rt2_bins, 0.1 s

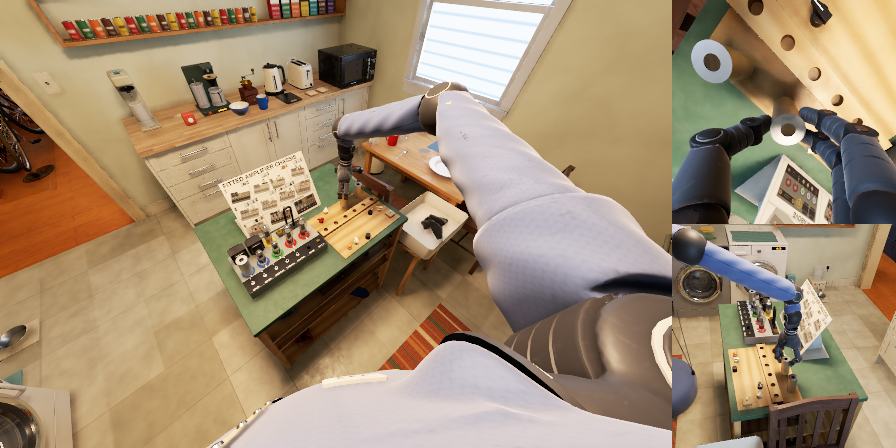R 985 -318 941, 0 0 -100, -91 41 0, 31, tips 0 -25 176, 15 28 178, -15 27 178. Base. Head -17 49. Camera 151 -13 1719, 62 -20 -76, -29 -96 1

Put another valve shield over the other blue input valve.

0 128 128 146 128 128 128 228 128 128 128 128 128 128 128 128 128 128 128 128 128 128
